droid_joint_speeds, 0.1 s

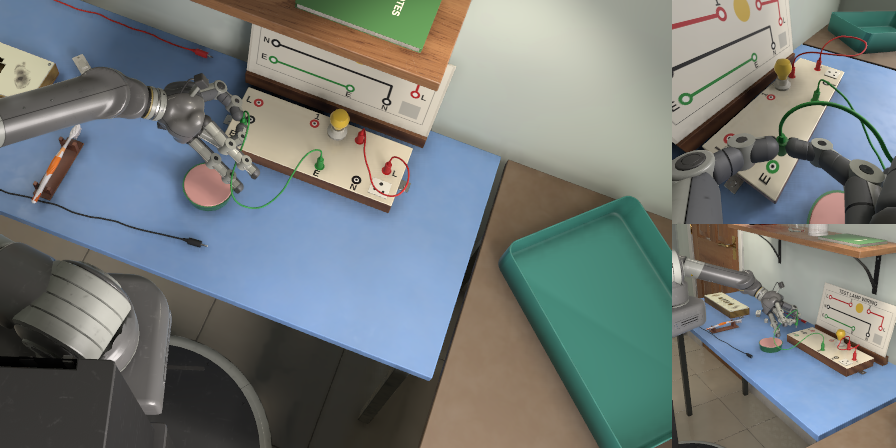R joints -65 94 -72 118 44 32 141, 548 -196 109, 15 -85 -50, -98 -18 0, 6, tips 0 -18 157, 30 126 156, 0 12 160, -30 125 156. Torso joints 763. Base. Camera -256 -244 1410, 42 -9 -90, 1 -99 11

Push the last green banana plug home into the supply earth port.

[0.04, 0.18, 0.05, -0.20, 0.01, 0.09, 0.13, 1.00, 0.000, 0.000, 0.000, 0.000, 0.000, 0.000, 0.000, 0.000, 0.000, 0.000, 0.000, 0.000, 0.000, 0.000, 0.000, 0.00]
